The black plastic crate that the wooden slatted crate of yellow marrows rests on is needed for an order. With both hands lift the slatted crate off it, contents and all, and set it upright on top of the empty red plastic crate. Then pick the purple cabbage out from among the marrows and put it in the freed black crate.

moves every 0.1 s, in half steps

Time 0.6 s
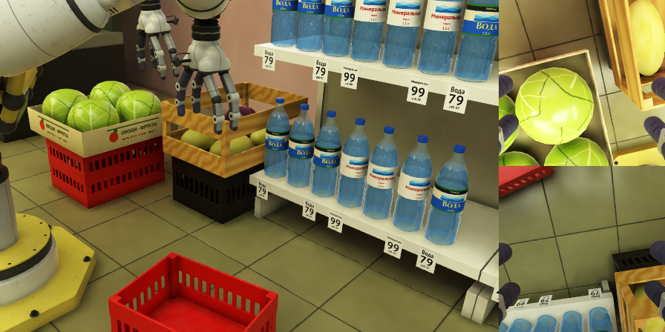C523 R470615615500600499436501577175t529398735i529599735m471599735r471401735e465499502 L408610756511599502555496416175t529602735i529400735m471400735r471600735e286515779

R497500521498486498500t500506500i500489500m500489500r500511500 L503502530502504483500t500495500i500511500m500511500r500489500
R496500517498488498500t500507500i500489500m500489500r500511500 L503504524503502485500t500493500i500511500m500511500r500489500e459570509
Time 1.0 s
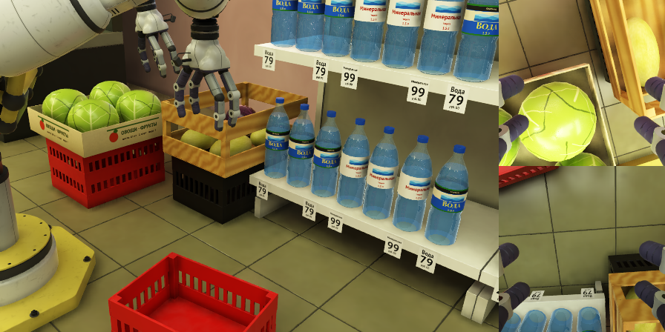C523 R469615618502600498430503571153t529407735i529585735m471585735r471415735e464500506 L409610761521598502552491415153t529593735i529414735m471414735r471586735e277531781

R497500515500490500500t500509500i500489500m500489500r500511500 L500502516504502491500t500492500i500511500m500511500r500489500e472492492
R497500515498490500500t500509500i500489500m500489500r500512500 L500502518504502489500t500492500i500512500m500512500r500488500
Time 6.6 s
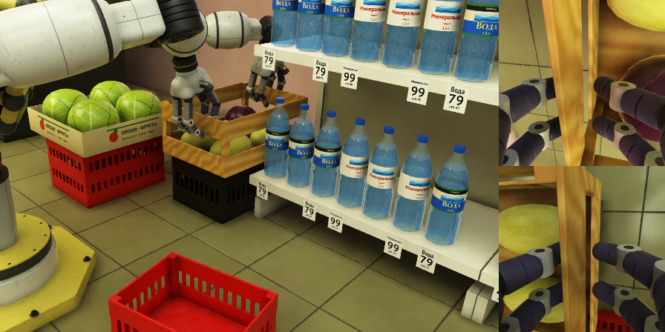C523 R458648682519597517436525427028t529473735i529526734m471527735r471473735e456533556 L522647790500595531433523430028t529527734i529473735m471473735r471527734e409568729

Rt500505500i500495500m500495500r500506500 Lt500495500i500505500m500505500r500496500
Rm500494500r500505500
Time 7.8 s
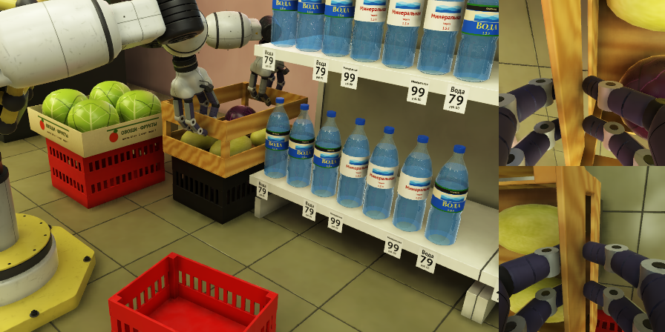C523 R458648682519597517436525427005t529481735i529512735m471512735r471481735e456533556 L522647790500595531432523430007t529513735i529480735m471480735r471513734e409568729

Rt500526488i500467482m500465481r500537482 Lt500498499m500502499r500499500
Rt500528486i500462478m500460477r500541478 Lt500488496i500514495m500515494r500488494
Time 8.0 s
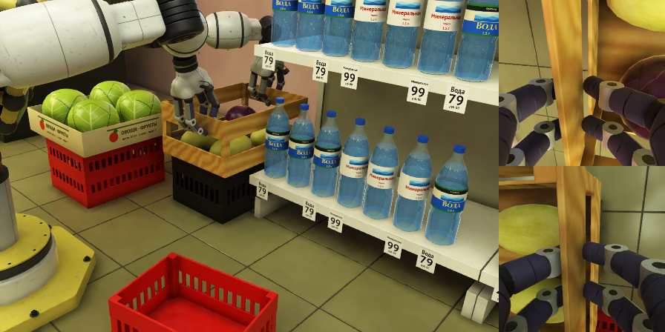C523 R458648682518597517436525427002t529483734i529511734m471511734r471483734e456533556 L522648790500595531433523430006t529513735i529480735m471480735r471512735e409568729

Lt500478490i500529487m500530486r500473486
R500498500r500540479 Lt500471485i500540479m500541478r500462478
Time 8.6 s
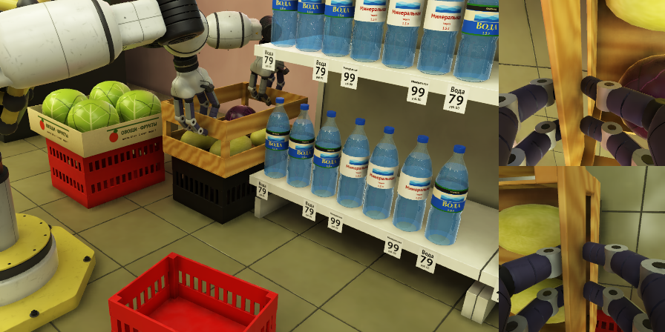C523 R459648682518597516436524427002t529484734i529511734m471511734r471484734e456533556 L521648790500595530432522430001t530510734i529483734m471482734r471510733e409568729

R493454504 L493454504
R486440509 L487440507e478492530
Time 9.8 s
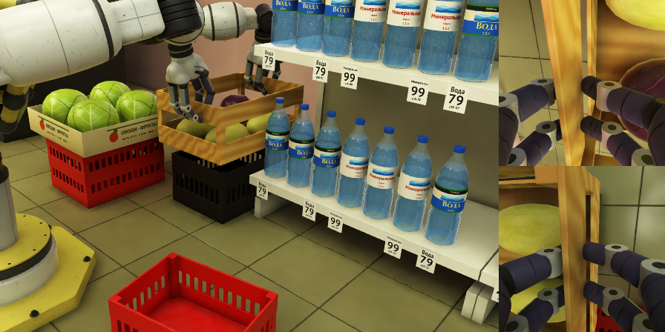C523 R454637685518597516436524427002t529484734i529511734m471511734r471484735e454531557 L517637793500596530432521430001t530510734i529483734m471483734r471510733e403566737

R491482488 L491482488
R485478479503498497500 L485478481
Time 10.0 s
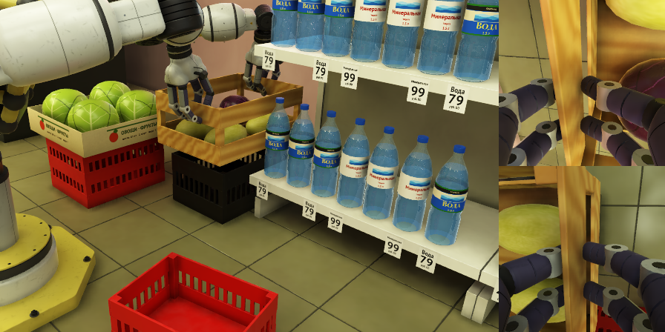C523 R453637684518597516436524427002t529484734i529511734m471511734r471484735e455531556 L516637793499595530432522430001t530510734i529483734m471483734r471510733e402567739

R481476471 L475478473503498497500
R475478461502498500500 L466480467502496498500
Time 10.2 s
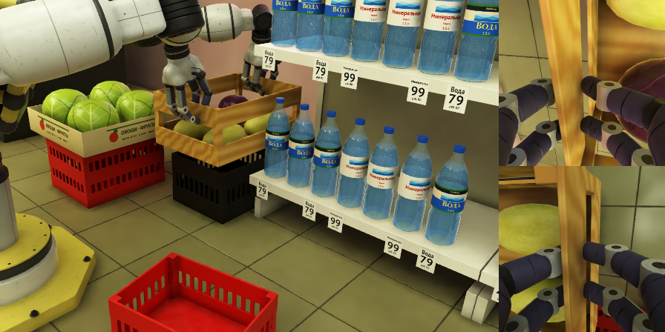C523 R451637681519597517437525427002t529484734i529511734m471511734r471484735e456529554 L513636789500595531433523430001t530510734i529483734m471483734r471510733e398569743

R468480452502496500500 L458482458
R462480443502496500500 L452480450500496500500
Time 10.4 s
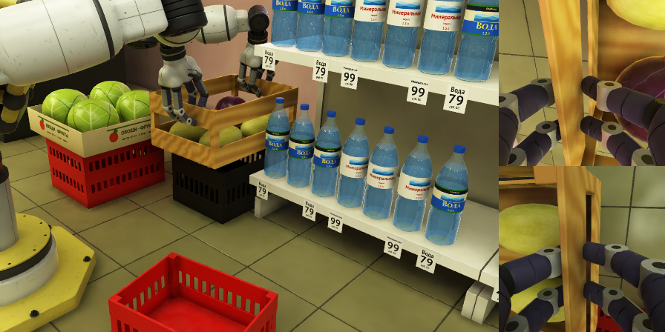C523 R448637676518597518438525426002t529484734i529511734m471511734r471484735e458528550 L509637785500595531433524429002t530510734i529483734m471483734r471510733e393572748

R456478434502496500500 L445478439500496500500
R452480425500496500500 L437478432500494502500e456534531
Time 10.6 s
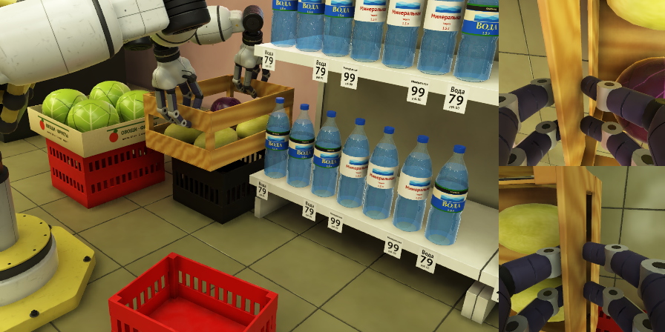C523 R444637669518597518439526425002t529484734i529511734m471511734r471484735e460526545 L503637779500595532434524428002t530510734i529483734m471483734r471510733e387575752

R447482414500494500500 L429482422498494502500e455538529
R445482404500494500500 L425482417498492502500e452518533
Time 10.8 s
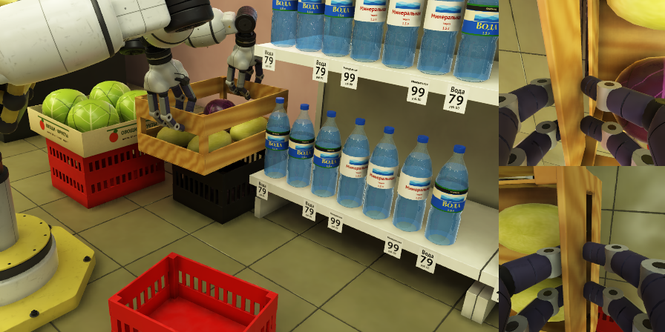C523 R438637660518596519441526424002t529484734i529511734m471511734r471484735e462524540 L495637771500595532436524427002t530510734i529483734m471483734r471510733e382580756

R446478399500494500500 L425480413498492502500e454480539
R448478399498492500500 L424476411498492502500e460452540
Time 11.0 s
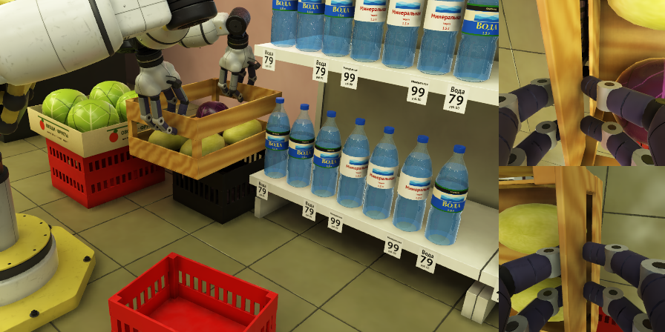C523 R433637650518596520442527423002t529484734i529511734m471511734r471484735e465521533 L488637762500595533438525426002t530510734i529483734m471483734r471510733e376580760

R450480397498492502500 L422478409497490503500e463438537
R455484393498492502500 L424480409497490503500e474436529
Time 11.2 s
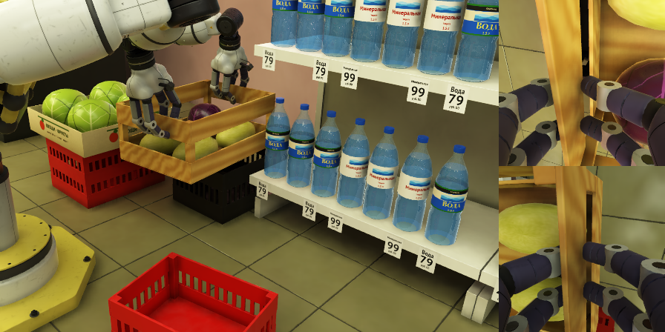C523 R429637642518596520444527421002t529484734i529511734m471511734r471484735e467519526 L482637755500595533439526425002t530510734i529483734m471483735r471510733e371575765

R460484390498490500500 L423480407497488505500e479430523
R468482388498488500500 L425478406497486505500e487436515
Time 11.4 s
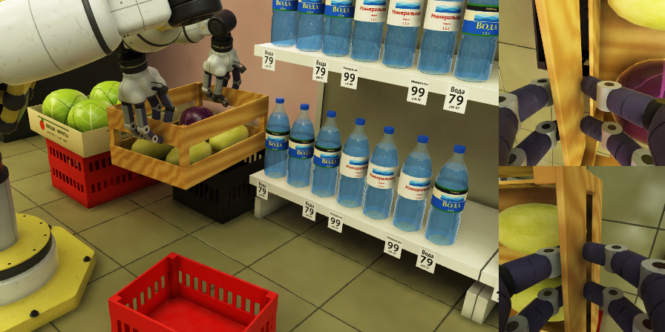C523 R425637631517596521447527420002t529484734i529511734m471511734r471484735e468517518 L474637746498594533442526423002t530510734i529482734m471483735r471510733e368569767

R478482384498486500500 L425478406495484503500e492442510
R492482383498484500500 L429480405497482503500e501446504
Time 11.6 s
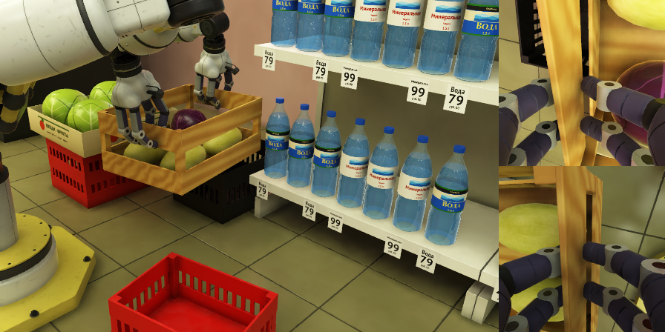C523 R423637616516596521452526416002t529484734i529511734m471511734r471484735e470516509 L464637734496595532447525419002t530510734i529483734m471483734r471510733e367563769

R508484381498482500500e512498380 L431480405497480503500e510448498
R523484384498480500500e508500367 L438480409497478505500e519446492
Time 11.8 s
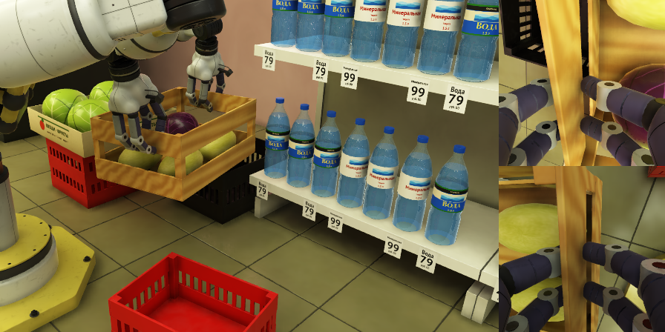C523 R424638604514597522457526413002t529484734i529511734m471512734r471484735e472516496 L457638725494595531452525416002t530510734i529482734m471483734r471510733e367559769

R536484389498476500500e500500354 L443478412497474505500e522456489
R549484392500474500500e489500346 L447478414499472504500e529452483
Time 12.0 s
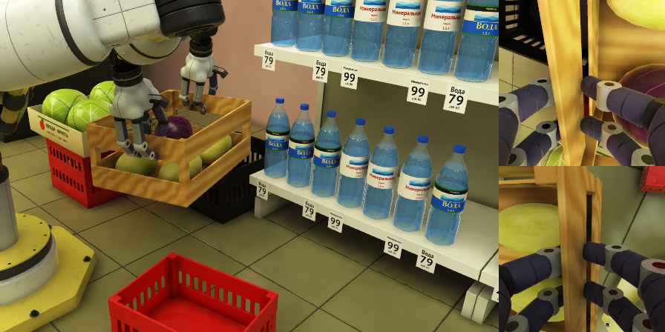C523 R428638593512597523465525410002t529484734i529511734m471511734r471484735e472517481 L451638716491595530460524412002t530510734i529483734m471483735r471510733e368555769

R561484398500474500500e480504342 L452480415498472502500e530462481
R569484400500474500500e471506345 L455480412498472502500e534460478
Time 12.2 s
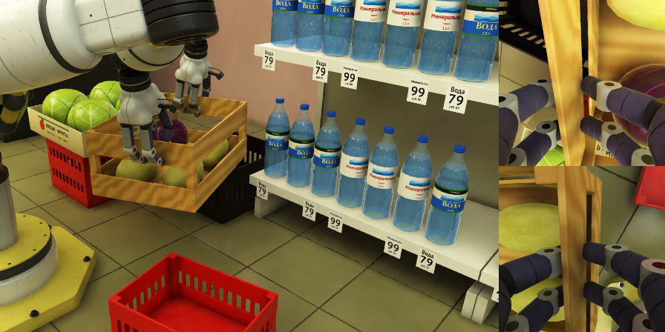C523 R434638583510597523474525407002t529484734i529511734m471511734r471484735e471518465 L446638708489595529468524408002t530510734i529483734m471483734r471510733e371551767

R577482406500474500500e462508353 L460480413498472502500e539458473
R582484409500472500500e456512362 L463478410499470504500e546470467
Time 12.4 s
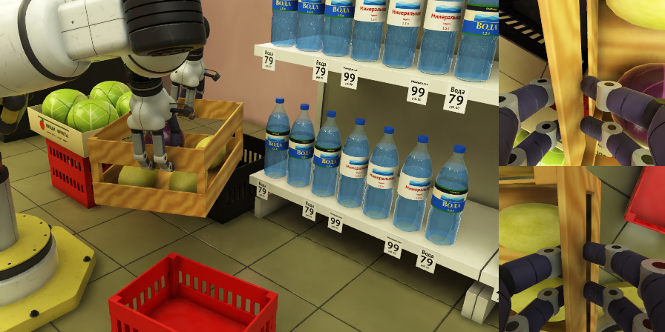C523 R440638576508597524481525405002t529484734i529511734m471511734r471484735e467520449 L442638701487595527475523406002t530510734i529482734m471483734r471510733e374548765

R583482413502472500500e453514375 L467478409501470504500e548486467
R583482413502474498500e449516384 L467480401498472502500e551494462
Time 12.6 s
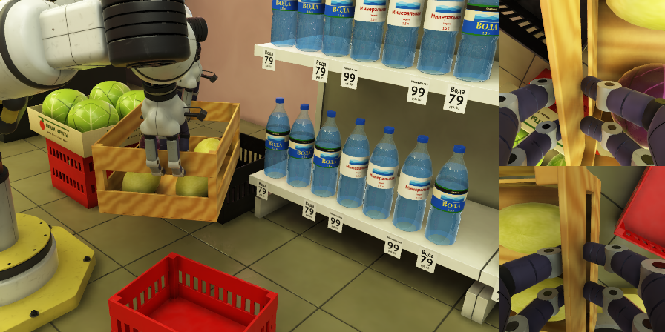C523 R451639566504597524493525403002t529484734i529511734m471511734r471484735e463523436 L437638690483595525487523404001t530510734i529483734m471483734r471510733e378547762

R582482411502474498500e449520395 L466482395500472502500e552496459
R580482412502474498500e450520407 L467482391500472502500e554496457
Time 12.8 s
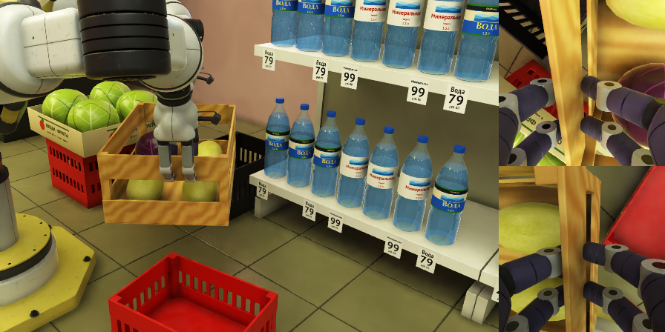C523 R460639557502597525502525403002t529484734i529511734m471511734r471484735e458525424 L433638679481595523497523403001t530510734i529483734m471483734r471510733e383547758

R581482414502474498500e453520419 L468482386500472502500e558498450
R575484417502476498500e455520430 L472484385500472502500e561498445
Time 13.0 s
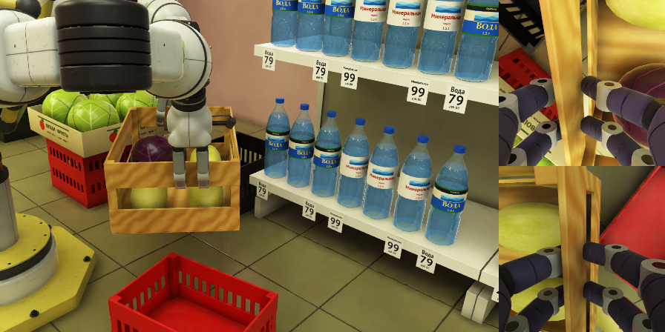C523 R468639548499597525512525404002t529484734i529511734m471511734r471484735e453528416 L430638667478595521506523403001t530510734i529483734m471483734r471510733e389548753

R572484420502476498500e460518443 L474484385498474502500e560498441
R569484425502478498500e467516454 L476484386498476502500e559498437
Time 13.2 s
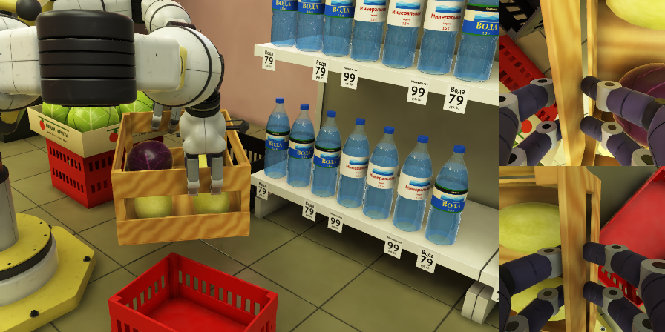C523 R475640540497597525521525405002t529484734i529511734m471511734r471484735e449531409 L427639656477595519515523404001t530510734i529483734m471483734r471510733e395548748

R567484427502478498500e473514463 L476484385498476502500e557500436
R568486429502478498500e477512470 L475486383500474502500e558502431
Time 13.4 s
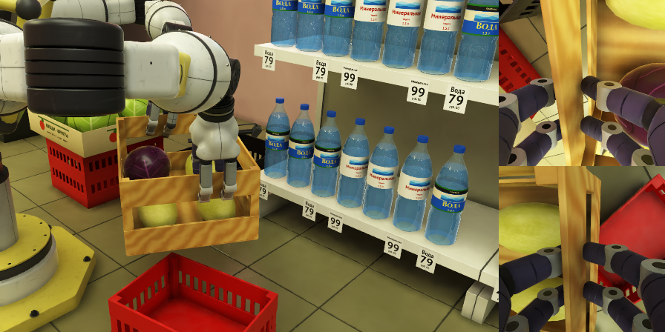C523 R480640535495597525526525407002t529484734i529511734m471511734r471484735e446533405 L425639647476595517521523405001t530510734i529483734m471483734r471510733e401549741

R564490432502478498500e483512477 L477490382500474502500e557504427
R563492436502478498500e488512484 L479492382498476502500e554506424
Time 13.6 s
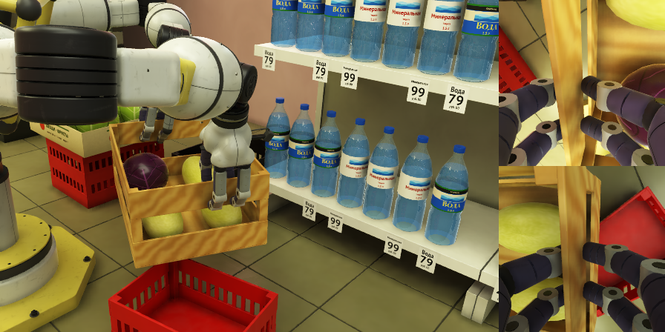C523 R489642527493597524536525410002t529484734i529511734m471511734r471484735e444534403 L422640632474595515531523408001t530510734i529483734m471483734r471510733e407550734

R562490441502478498500e494510491 L482494385498476502500e549506425
R563488445502478498500e500508498 L481492383498476502500e548506421
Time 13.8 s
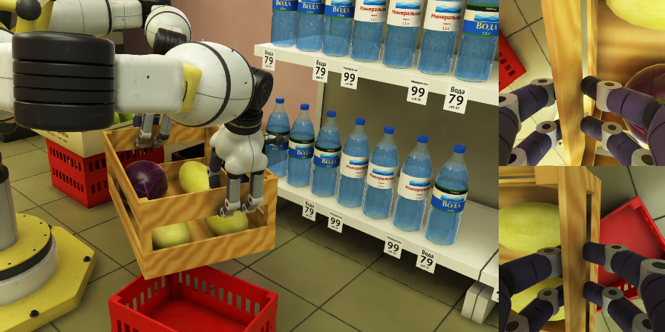C523 R493642522491597524542526413002t529484734i529511734m471511734r471484735e444536402 L420641624473595513537523410001t530510734i529483734m471483734r471510733e412551726

R561490445500478498500e502506502 L483492381498476502500e545506420
R558492448500478498500e505506505 L483494381498476502500e542508416
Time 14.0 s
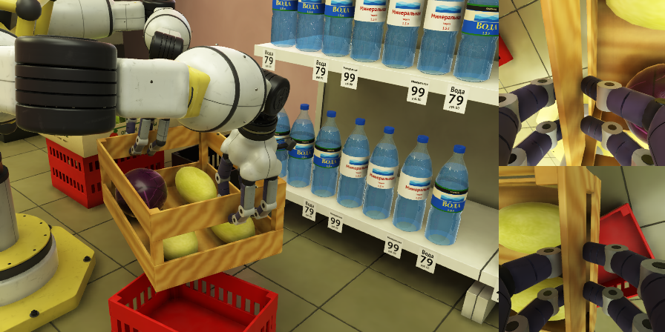C523 R501644516489597523551525418002t529484734i529511734m471511734r471484735e444537402 L418642609471595511546523414001t530510734i529483734m471483734r471510733e417552717

R555488453502478498500e506504507 L485492382498476502500e539506417
R555484455502478498500e508502508 L485490380498476500500e534506416
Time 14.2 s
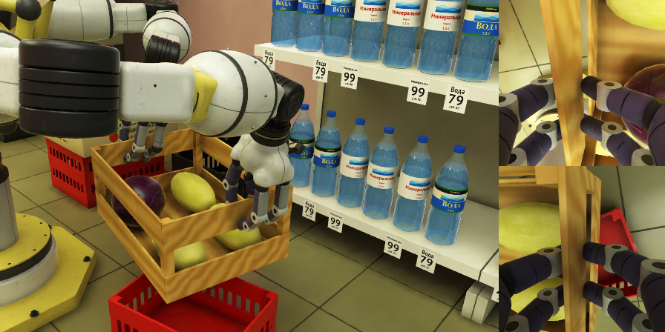C523 R507645511487597522557526422002t529484734i529511734m471511734r471484735e445538403 L416643597470595508553523418001t530510734i529483734m471483734r471510733e421553708

R553484455500480498500e511502512 L489488381498476500500e532506415
R550484458500480498500e511502514 L489486381498476500500e528504416
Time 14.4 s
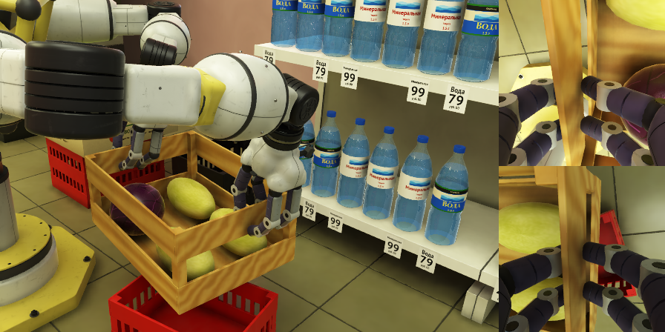C523 R512646506485597521563526427002t529484734i529511734m471511734r471484735e446539404 L415644585470595506559523423001t530510734i529483734m471483734r471510733e425554699

R550484458500480498500e513502513 L491486381497476503500e524520415
R546482461502480498500e514500515 L493484381497478503500e519526414
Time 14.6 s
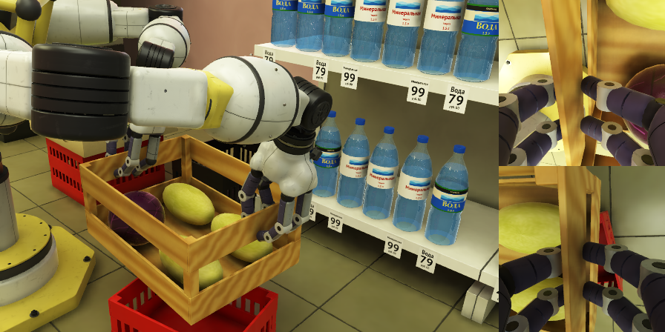C523 R517646502484597520569525432002t529484734i529511734m471511734r471484735e447540405 L414644573470595503565523428001t530510734i529483734m471483734r471510733e427556690

R546482461502480498500e514500517 L495484378496476501500e518520408
R541486462500480498500e515500519 L495488380498478500500e514510411
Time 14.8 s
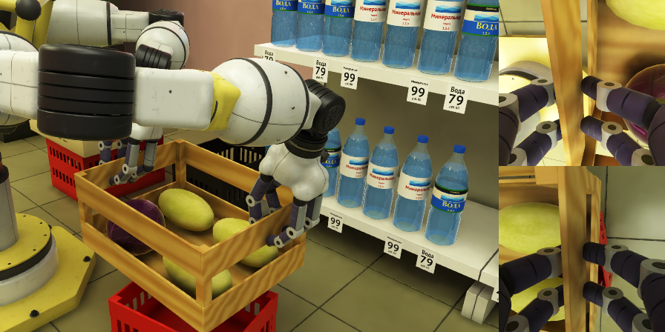C523 R522647498482597519574526437002t529484734i529511734m471511734r471484735e449540407 L414645561470595501570523433001t530510734i529483734m471483734r471510733e429558680

R539490464500480498500e517504519 L496494382496478501500e511510411
R534496468500482498500e515504519 L498500392496480501500e506512421
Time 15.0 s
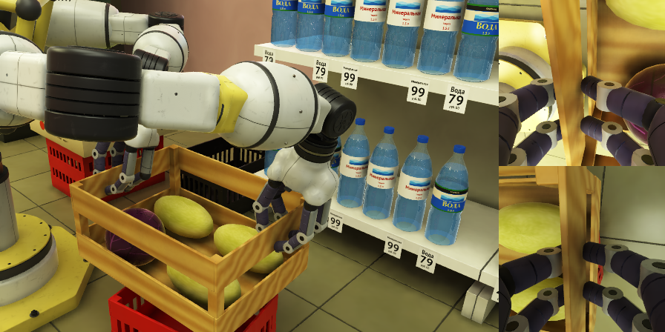C523 R525648496481597518577525442002t529484734i529511734m471511734r471484735e450541408 L413646552470595500573523436001t530510734i529483734m471483734r471510733e431560670

R531504472500484498500e514508517 L498508402496480501500e502514430
R524514478500488498500e514510517 L500516420496484501500e501518440
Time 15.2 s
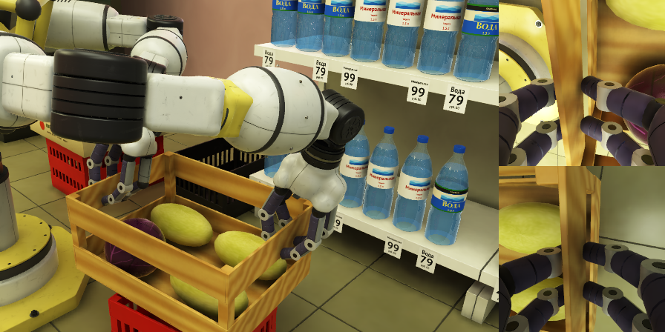C523 R529651492481597516581525447002t529484734i529511734m471511734r471484735e452543410 L413650540470595498578523442001t530510734i529483734m471483734r471510733e431561662

R519522483500490498500e514514515 L499524434496488501500e498524455
R511526487500494500500e511514514 L500526455496490501500e498524472
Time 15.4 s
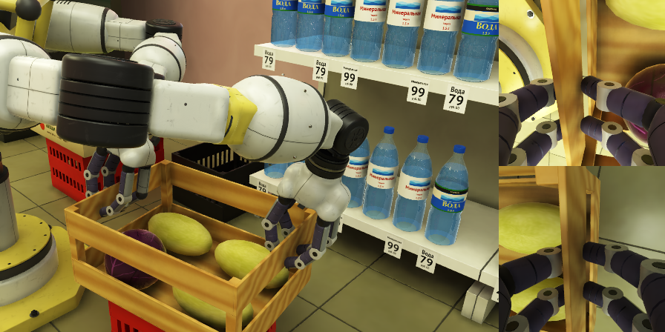C523 R530656490480597515583525450002t529484734i529511734m471511734r471484735e453545412 L413654535470595497580523445001t530510734i529483734m471483734r471510733e431564656

R506522492502496500500e509512510 L502524471e498520484
R503514497e506508509 L502518481e499516494
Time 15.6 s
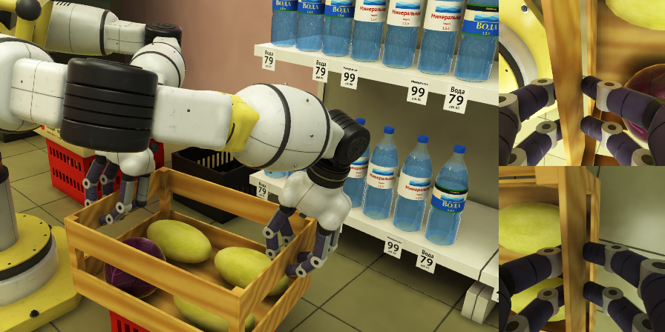C523 R531660490480597516583525451002t529484734i529511734m471511734r471484735e454547413 L413658533470595496581523446001t530510734i529483734m471483734r471510733e431567654

R502506498500500498500e506506507 L502510489e500512498
R500494498e503502505 L501498496e500506502
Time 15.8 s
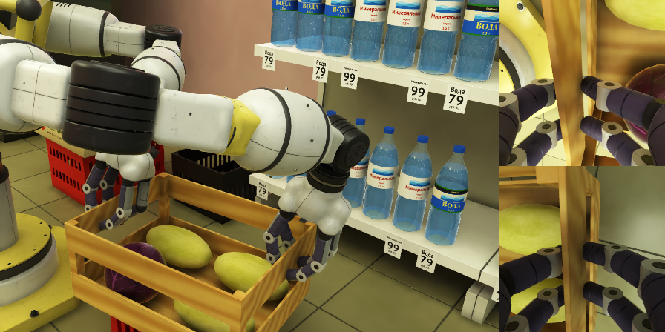C523 R531663490480597515584525451002t529484734i529511734m471511734r471484735e454548413 L413661532470595495581523446001t530510734i529483734m471483734r471510733e430569653

Re502500502 L502490498498498502500e501500504
R500488498 Le500494500
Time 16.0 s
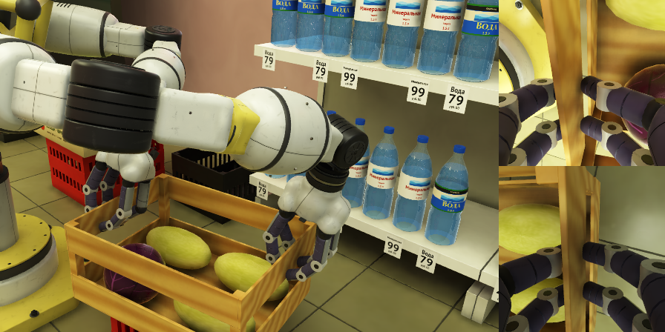C523 R531663490480597514584524451002t529483734i529511733m471511734r471484735e454547414 L413662531470595494581522446001t530510734i529483734m471483734r471510733e430569654

Le502494498
Le502494498
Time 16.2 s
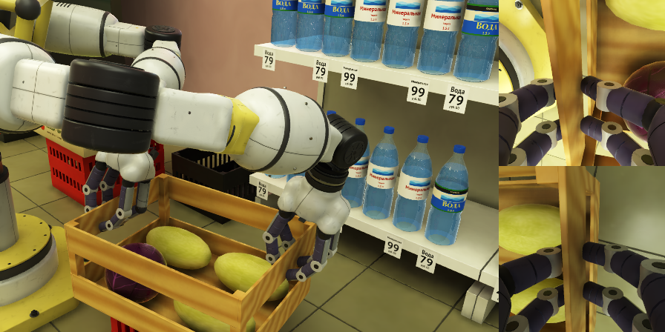C523 R531663490481597514584524451002t529483734i529511733m471511734r471484735e454547413 L413662531470595494581522446001t530510734i529483734m471483734r471510733e430569654

Le502496498
Le500494498
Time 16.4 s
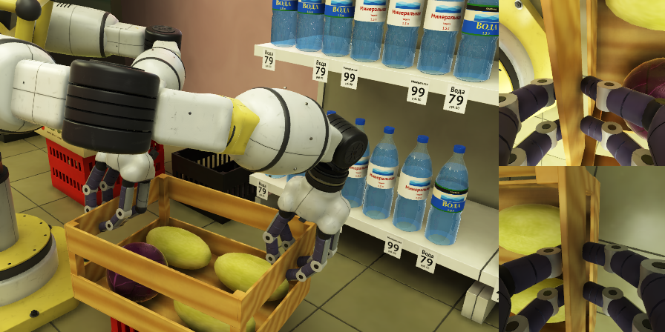C523 R531663490481597514584524451002t529483734i529511733m471511734r471484735e454548413 L413662531470595494581522446001t530510734i529483734m471483734r471510733e430569654

R498506500502500502500t500515493i500479489m500477489r500523489 L500500498t500485493i500522490m500523490r500479490e500494498
R498504500t500501499i500498499m500498499r500502499 L500498498t500499499i500502499m500502499r500498499
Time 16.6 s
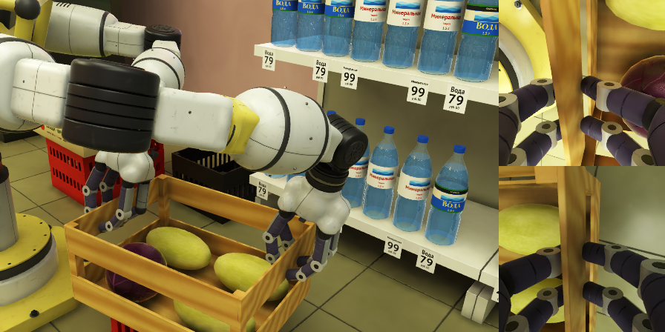C523 R531663490480597514584524452002t529483734i529511733m471510733r471483735e454547414 L413662531470595494581522446002t530510734i529482734m471483735r471510733e430569654

Rt500498500i500502500m500502500r500498500 L502494500500500502500t500502500i500498500m500498500r500502500
Rt500497500i500504500m500504500r500497500 Lt500504500i500497500m500497500r500504500
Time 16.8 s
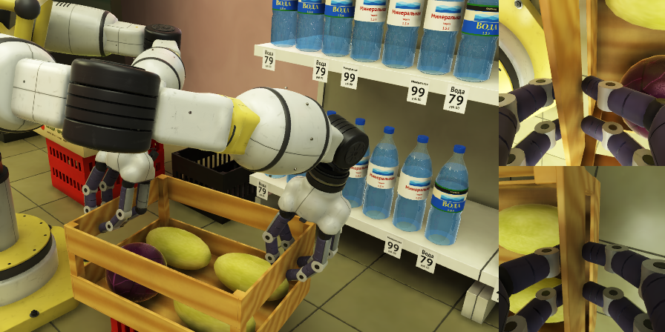C523 R531663490480597514584524452006t529481734i529512733m471512734r471481736e455548414 L413662531470595494581522446006t530512734i529480735m471480735r471512734e430568653

Rt500492500i500513501m500514501r500492500 Lt500511500i500492499m500492499r500511500
R498502498t500482500i500523501m500524501r500483499 Lt500522500i500481499m500481499r500522500
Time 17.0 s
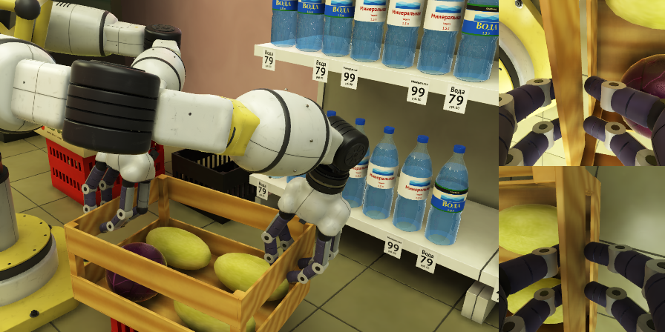C523 R531664490480597515584525452017t529476734i529519734m471519734r471477735e455548414 L413662531469595494581522446016t530518734i529476734m471477735r471517734e430569653

Rt500487500i500519501m500520501r500487499 Lt500518501i500483500m500484500r500518501
Rt500494500i500510500m500510500r500493499 Li500493500m500493500
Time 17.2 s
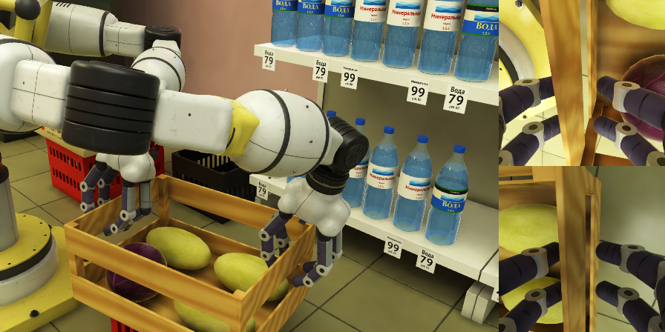C523 R531664490480597515584525452039t529466734i529531734m471531735r471468735e454548413 L413662531469595494581523446040t530531734i529465734m471466734r471529734e430569653

Ri500502500r500499500 Li500502500m500501500
R500494500t500502500 L500496502i500504500m500503500
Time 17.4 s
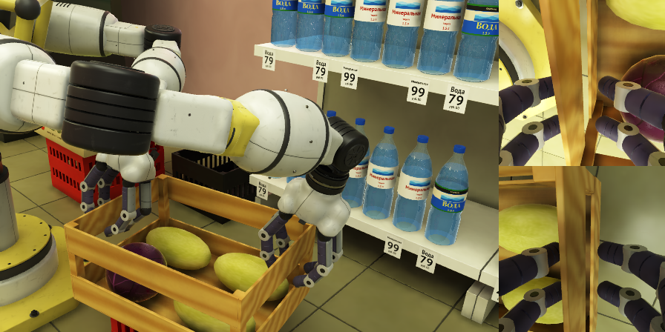C523 R531664490480597515584525452041t529466734i529533734m471534734r471467734e454548413 L413662531469595494581523446041t530533735i529466734m471466734r471532734e430569653

hold
hold
